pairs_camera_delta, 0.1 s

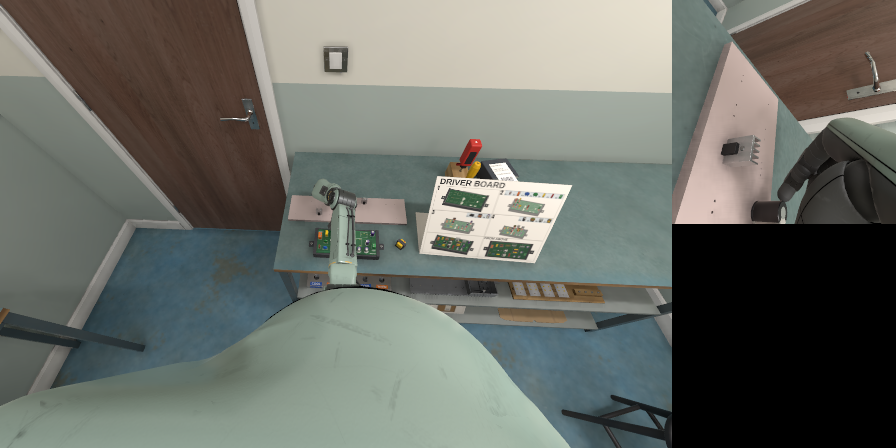R -21 -108 1083, 29 3 96, -83 -49 27, 16, tips 19 31 149, 20 81 150, 8 52 89, -13 48 80. Base. Camera 899, 0 -54 -84

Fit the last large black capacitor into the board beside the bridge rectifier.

position x=+0 y=+0 z=+0 rotation rx=-0.1 ry=+0.0 rz=+0.0 grip=-3 thumb thumb_x=+0 thumb_y=+4 thumb_z=+0 index index_x=+0 index_y=-2 index_z=+0 middle middle_x=+0 middle_y=+0 middle_z=+0 ring ring_x=+0 ring_y=+0 ring_z=+0 | base forward=+0 left=+0 turn_left=+0.0
